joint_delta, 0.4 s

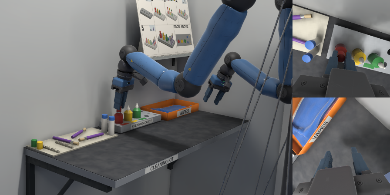R joints 13 -13 126 5 -89 23, 428 -274 97, 42 0 -91, -52 -82 -24, 50. L joints -5 23 87 -2 -101 12, 604 181 107, 17 2 -99, 14 -99 0, 20. Torso joints 687. Base. Camera -567 1476 517, 61 -77 -21, -78 -63 5

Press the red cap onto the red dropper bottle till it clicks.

R499501499499500501500 L501499489500512500480 B500500500
